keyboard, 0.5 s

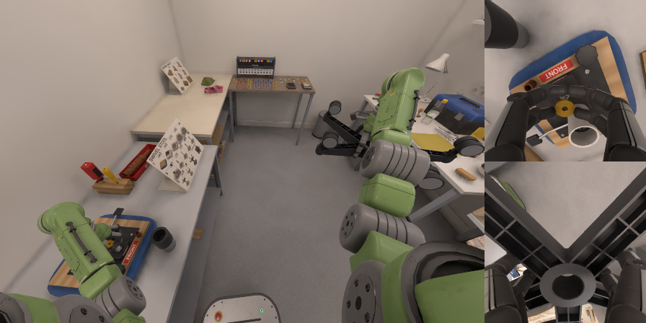R 491 441 517, 0 100 0, 43 0 90, 118, tips 17 -64 145, 18 70 144, -18 45 146, -18 -40 146. L -521 698 207, 0 100 -1, -57 -1 -82, 0, tips 18 10 130, 18 -3 130, -18 -21 130, -18 21 130. Base. Camera 1546, 0 71 70, 100 0 0

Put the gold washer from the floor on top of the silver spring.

R> x15 L> f2
